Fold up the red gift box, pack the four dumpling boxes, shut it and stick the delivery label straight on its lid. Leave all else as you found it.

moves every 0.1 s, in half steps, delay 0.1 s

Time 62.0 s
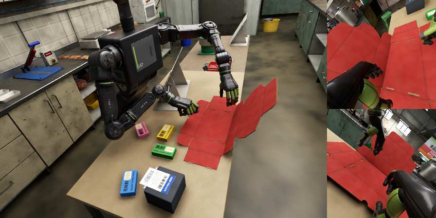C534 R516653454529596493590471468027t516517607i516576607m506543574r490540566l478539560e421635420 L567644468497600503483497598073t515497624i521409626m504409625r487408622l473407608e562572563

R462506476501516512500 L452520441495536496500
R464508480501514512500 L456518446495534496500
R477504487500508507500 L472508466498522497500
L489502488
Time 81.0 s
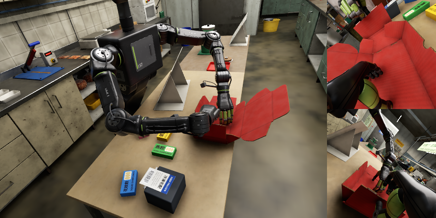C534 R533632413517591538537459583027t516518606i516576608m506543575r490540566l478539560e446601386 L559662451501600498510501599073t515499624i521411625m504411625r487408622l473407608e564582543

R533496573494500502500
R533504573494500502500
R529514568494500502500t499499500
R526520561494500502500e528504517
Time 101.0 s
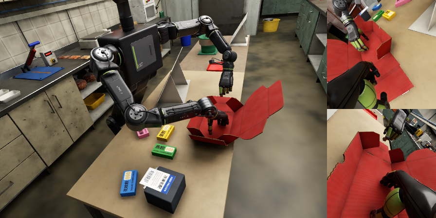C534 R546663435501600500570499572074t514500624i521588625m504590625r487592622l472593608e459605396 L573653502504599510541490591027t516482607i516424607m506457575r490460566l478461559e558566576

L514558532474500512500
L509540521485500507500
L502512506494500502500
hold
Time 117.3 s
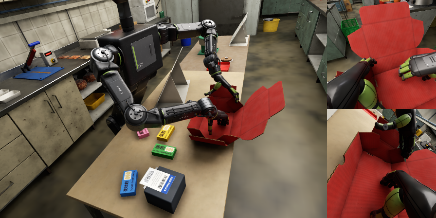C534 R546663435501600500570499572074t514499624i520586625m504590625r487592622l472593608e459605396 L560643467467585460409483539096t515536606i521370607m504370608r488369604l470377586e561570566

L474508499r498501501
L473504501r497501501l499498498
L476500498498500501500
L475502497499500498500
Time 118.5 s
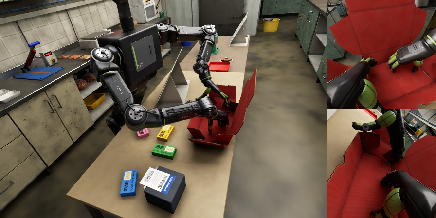C534 R546663435501600500570499572074t514499624i520586625m504590625r487592622l472593608e459605396 L547647465469586459409486539096t515536606i521370607m504370608r487369605l469374582e561578562

hold
hold
Ll501500499
L498500501
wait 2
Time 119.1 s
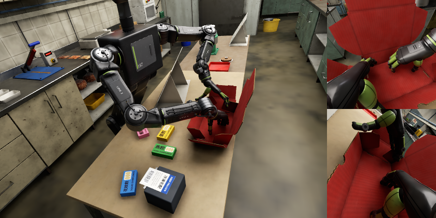C534 R546663435501600500570499572074t514499624i520586625m504590625r487592622l472593608e459605396 L547647465469586459409486539096t515536606i521370607m504370608r488370604l469376585e561578562

R492478503t501505500i501504500 L498502501r498499500e502496496
R491436502t501501501i501508501m500504501r500503500l500503499 L498506501r498498500
R491400494497498500500t500491500i500512500m500511501r500509500l500508496 L498506501
R480396487t500486499i500512500m500515500r500514500l499511495 L497506502r497499500
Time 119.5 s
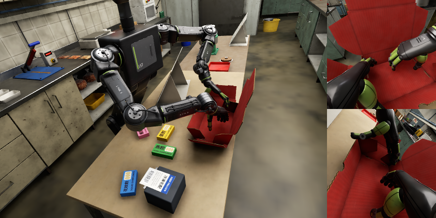C534 R545654435500600500569500572076t515501625i521593626m504593625r487593622l472594607e459603394 L547648465470586459409487539096t515536606i521370607m504370608r489369604l470376585e562578562

R473396481496498501500t500488498l500507496 L497506500r496500500l501499498
R465400474493496500500i500506499r500507499l499507497 Ll501499497
R459406463493496500500e474446462 Ll501498497
R456416453493496500500 Lr495501500l500498496
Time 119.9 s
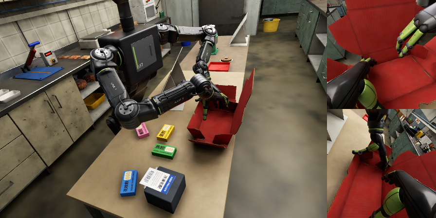C534 R539632430501600495568503574096t515488623i521605625m504606625r487606622l472602603e456594387 L547648465471586459409487539096t515536606i521370607m504370608r489368604l470376585e562578562

R453440435493494500500 Ll500498495
R450466418491494502500 Ll500497495
R448488409491496502500 Ll500497494
R450500408493496500500l500499501 Ll500497494
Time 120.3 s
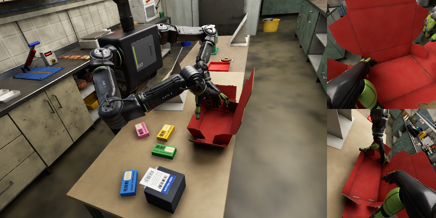C534 R530622417501599490565507575096t515488623i521604625m504606625r487607621l472604602e446585379 L547648465471586459409487539096t515536606i521370607m504370608r488369604l469375583e562578562

R450504405493496500500 Lr496501501l501497494
R450504405493496500500l501500500
R450504408493496500500
R451506409493496500500l500501500e453484491
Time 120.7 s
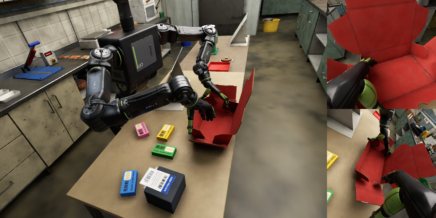C534 R518622393501599484563511577096t515487623i521604625m504606625r487607621l472604603e433583375 L547649465470586459409487539096t515536606i521370607m504370608r486369604l468373580e562578562

R459520423493496500500 Lr498501501
R472538443493498500500
R486560475 Ll502499497
R496568498 Ll502499497
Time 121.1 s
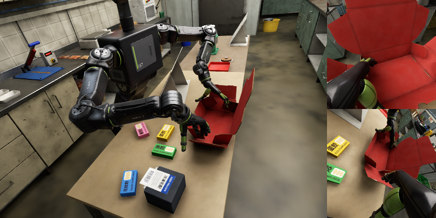C534 R511629378502598480561515578096t515487623i521604625m504606625r487607621l472604602e424582374 L547649465470586459409487539096t515536606i521370607m504370608r486369604l468373580e562578562

R502544506 Lr499501501l502499497
Lr499500501l502499497
Ll502499497
R498498501 Ll502499497
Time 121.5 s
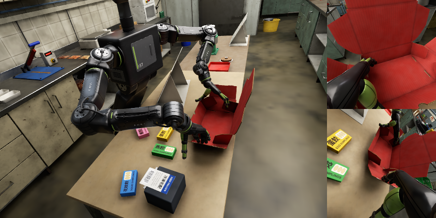C534 R511637379501598480561515578096t515487623i521604625m504606625r487607621l472604602e424586375 L547649465470586459409487539096t515536606i521370607m504370608r487369605l469373580e562578562

R498498504502500499500t500505501i500495500m500495500r500494500l500497502 L498500501
R506502518513496490500 Ll502499497
R514506535524494482500t500506501m500495500r500494500
R518508544527492479500t500505501m500496500r500496500l500497502 Ll502499497
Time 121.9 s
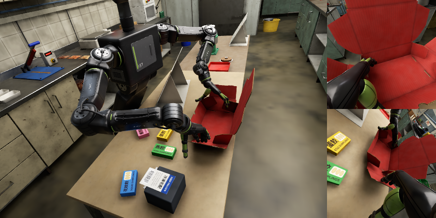C534 R511637380504598483560511579094t515491624i521598627m504602625r487602621l472602603e423586376 L547649465470586459409487539096t515536606i521370607m504370608r487369605l469373580e562578562

R521508547527490479500l500497502
R524504552525488483500t500502500 Ll502499497
R530502555522486486500t500503500i500507498 Ll502499497
R532500559522484486500t500509501i500504499m500498500 Ll502499497
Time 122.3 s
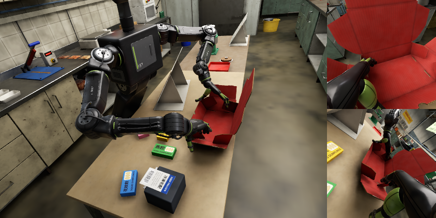C534 R518639393520598506553484583086t515496625i521595627m504599625r487599621l472598606e424593378 L547649465470586459409487539096t515536606i521370607m504370608r487369605l469373580e562578562

R530500555520484487500t500499500i500504498m500499500e533524513 Lr498501500l502499497
R518500534514490492500 Ll502499497
Ll502499497
Ri501503498 Ll502499497
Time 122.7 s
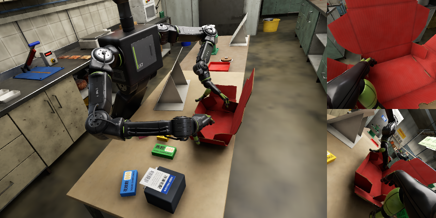C534 R523639402526594520544470585085t515497625i520596627m504597625r487599621l472597606e429598380 L547649465470586459409487539096t515536606i521370607m504370608r487370605l469373580e562578562

R498498501 Ll502499497
R497494500t500493499i501510497m500508500r500507500l500507496 Lr499500499
R494474492t500492498m500509500r500508500 Ll502499498
R490452480498500501500r500507500
R485442471495502504500
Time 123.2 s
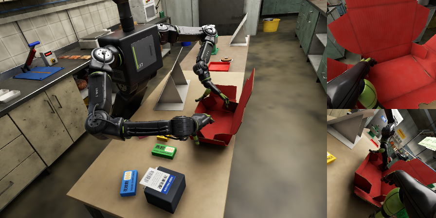C534 R523638402526594520544470585093t515492624i521598626m504602625r487602622l472599605e429597380 L547649465470586459409487539096t515536606i521370607m504370608r488370604l469373580e562578562

R479444463489506506500t500499500 Lr498499500
R471462452481510512500
R465482444475514517500 Lr498498500
R463492438472514519500e482460486
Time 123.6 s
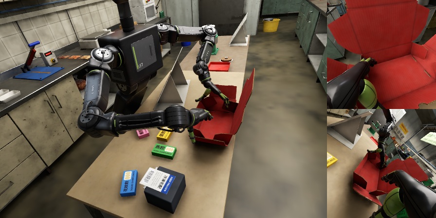C534 R518627392522597511549479585096t515487623i521602625m504606625r487607621l473601604e426590377 L547649465470586459409487539096t515536606i521370607m504370608r488370604l469373580e562578562

R464492437472514519500
R464492437472516519500
R466494443475514517500
R479494466484508509500 Lr498500500
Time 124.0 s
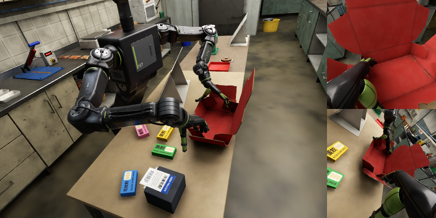C534 R511626380510599492558501582096t515488623i521602625m504606625r487607621l473601604e422582374 L547649465470586459409487539096t515536606i521370607m504370608r488368604l469373580e562578562

R492496489
hold
Lr498501500
hold
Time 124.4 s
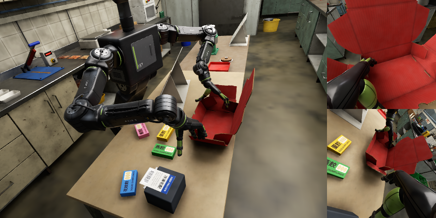C534 R507625373503598482562512578096t515488623i521602625m504606625r487607621l473601604e421581374 L547649465470586459409487539096t515536606i521370607m504370608r488370604l469373580e562578562

hold
R501498502 Lr497500500
R502498503
hold
Ll502500498
R498498501 Lr498499500
hold
R500508503
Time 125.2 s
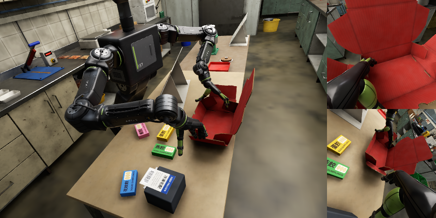C534 R508625373503598482562512578096t515488623i521602625m504606625r487607621l473601604e421581374 L547649465470586459409487539096t515536606i521370607m504370608r487370605l469373581e562578562

R500526507
R503540510
R503542513
R503542510 Lr498500499
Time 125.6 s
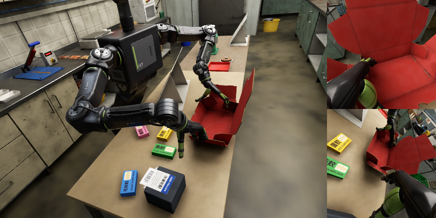C534 R508630374503598482562512578096t515488623i521602625m504606625r487607621l473601604e421583375 L547649465470586459409487539096t515536606i521370607m504370608r487369605l469373581e562578562

R503542510
R502532509
R499514506
hold
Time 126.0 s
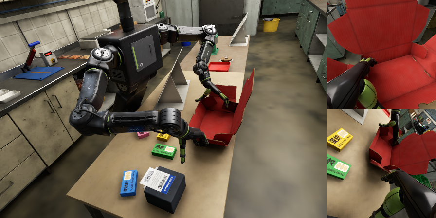C534 R509639376503598482562512578096t515488623i521602625m504606625r487607621l473601604e422587376 L547649465470586459409487539096t515536606i521370607m504370608r488370604l469373581e562578562

Ll501499498
hold
R498498501
hold
Lr498498500
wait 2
R509490521503498498500t500504501i500497500m500495500r500495500l500497502
R518484539508496494500
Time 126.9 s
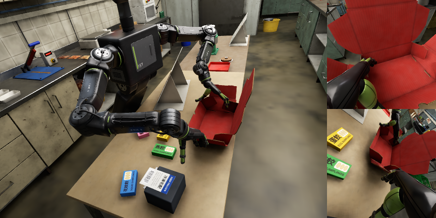C534 R509639376503598482562512578096t515488623i521602625m504606625r487607621l473601604e422587376 L547649465470586459409487539096t515536606i521370607m504370608r487368604l469373581e562578562

R520490545514494489500t500505501i500498500m500494500r500495500e504506502 Lr498500500l501499497
R519500541521494484500t500505500m500496500r500495500 Lr498501500l501499497
R519504541524492482500t500504500i500504498m500497500 Ll501499497
R524502545522490483500t500501500i500507498m500499500r500498500 Ll501499498
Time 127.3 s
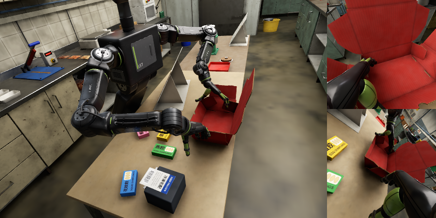C534 R514638386513599495559496581087t515495624i521595627m504599625r487600621l473598605e422588376 L547649465470586459409487539096t515536606i521370607m504370608r487369604l469373580e562578562

R526502548520488487500t500506501i500505499m500498500
R529502551519486488500t500511502i500501500m500497501
R530500553519484488500t500513501i500498500m500496500
R526500548519486488500t500496499i500500499m500502500
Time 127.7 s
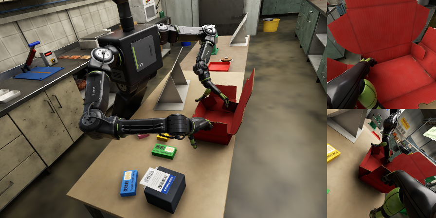C534 R519639395522597510551480584082t515500625i521598627m504596625r487598621l473598606e426594379 L547649465470586459409487539096t515536606i521370607m504370608r488369604l469373580e562578562

R516498531512492493500i500502498
R504498512t500490499m500503500
Ri500503498
Ri500503499
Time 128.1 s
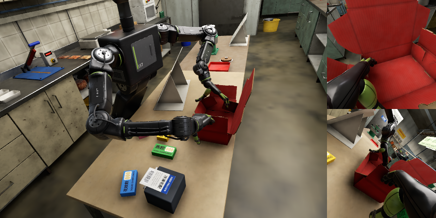C534 R524639402526594520544470585085t515497624i521597626m504598625r487598621l473598606e430598381 L547649465470586459409487539096t515536606i521370607m504370608r488369604l469373580e562578562

L497500502500500503500
L491500504504502512500r498500499
L485500507507504520500
L483504508
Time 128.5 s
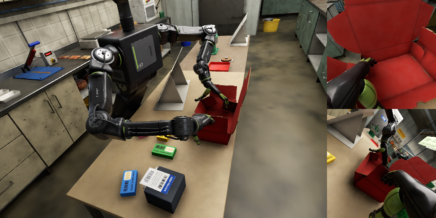C534 R523639402526594520544470585087t515496624i521598625m504598625r487598621l473598606e430598381 L546649465465585461410481539096t515536606i521370607m504370608r488370604l469373580e562578562

L483512508
Ri500501500 L486516505495500494500l502500499
L490518503493500485500
L491518502490500480500r497498499
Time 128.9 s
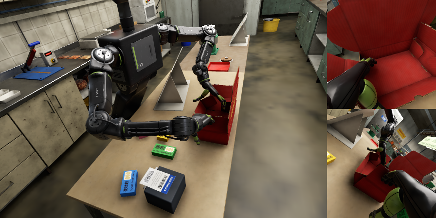C534 R523639402526594520544470585087t515496624i521599625m504598625r487598621l473598606e430598381 L543651466466586461410482540096t515536606i521370607m504370608r488370604l468373580e561579562

L494518502490500480500
Ri500500501 L496510501493500488500r497498500l502500499
Ll502500499
Ll502500499
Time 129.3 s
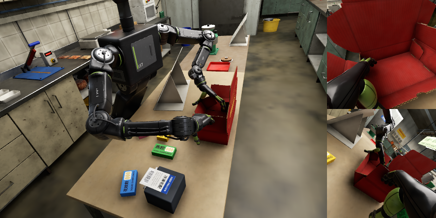C534 R523639402526594520544470585087t515496624i521599626m504598625r487598621l473598606e430598381 L543654466477587457409495540096t515536606i521370607m504370608r488369604l469373580e560585563

L496500501498500501500l502500499
Lr497500500
Ri500500499
L498500501i500506505m500507505r498507506l503505506
L501500502i500512510m500513510r499513510l503511513
L504500502m500512510r500513510l503511512
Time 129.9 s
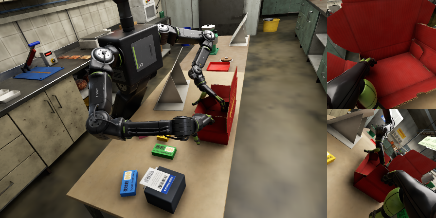C534 R523639402526594520544470585087t515496624i521597625m504598625r487598621l473598606e430598381 L543654466476587457409495540096t515536606i521371608m504371609r488369605l469374582e559585563

L505502504i500511509m500512509r499513509l503512511
L505502504i500512508m500512508r498513508l503511510
L504500502i500513507m500513506r497513507
L506502501499500506500t499495504i500503501m500500499r497505503l503509507
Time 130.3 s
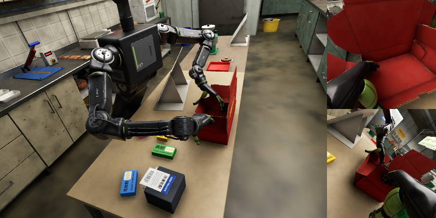C534 R523639402526594520544470585087t515496624i521598625m504598625r487598621l473598606e430598381 L545654467477587456409496540096t516537606i521385620m504387622r490385617l469384593e559584563

L506502501i500499498m500496497
L504502502t499492506i500500499m500498498r497502501l503509506e503490498
L506502501501502504500e503490498
L507502500t498494504m500502501e503492500
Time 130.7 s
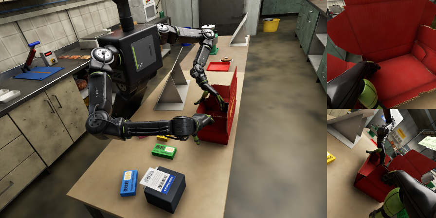C534 R523639402526594520544470585087t515496624i521598625m504598625r487598621l473598606e430598381 L546653467476587456408495540096t517533609i521390621m504388622r491393621l469388597e560583564

L508504501l503506504
L508504501500500503500
L508504501
L507504500
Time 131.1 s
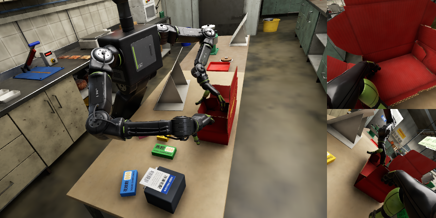C534 R523639402526594520544470585087t515496624i521598625m504598625r487598621l473598606e430598381 L547653467475587457409494541096t517531611i521393622m504390623r491396622l469391599e560581563

L507504500
L507502500
L508502501
Ri500500501 L506502501
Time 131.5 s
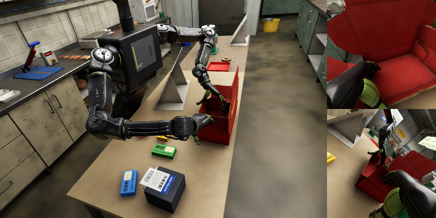C534 R523639402526594520544470585087t515496624i521598625m504598625r487598621l473598606e430598381 L548652466475587458409494540096t517530611i521393622m504390623r491396622l469391599e560581564

L506502501497500500500
L506502501
L504502499
Ri500501499 L506504498
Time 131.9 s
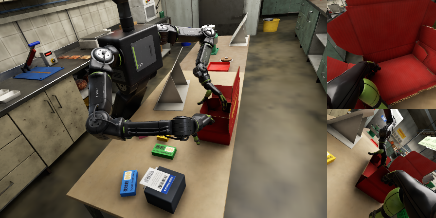C534 R523639402526594520544470585087t515496624i521597626m504598625r487598621l473598606e430598381 L549652466475587457409494541096t517530611i521393622m504390623r490396622l468391599e560581564

hold
hold
hold
L500510500
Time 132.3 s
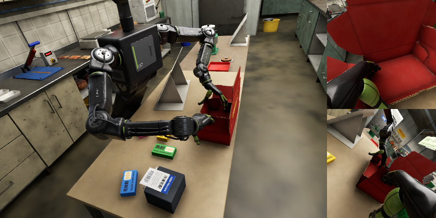C534 R523639402526594520544470585087t515496624i521597625m504598625r487598621l473598606e430598381 L550652466476587457409494540096t517530611i521393622m504390623r490396622l468391599e560581564

L500516500
L501516502
Ri501501500
hold
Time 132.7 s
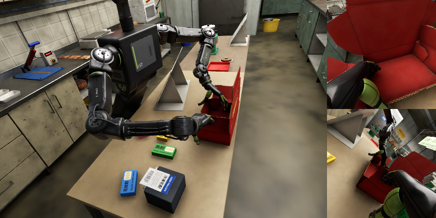C534 R523639402526594520544470585087t515496624i521597625m504598625r487598621l473598606e430598381 L550653466477587457409496541096t517530611i521393622m504390623r491395622l468391599e560581564

hold
hold
R526504528511496494500t500505500i500495500m500495500r500495500l500498501
R548508554522492489500e545528523
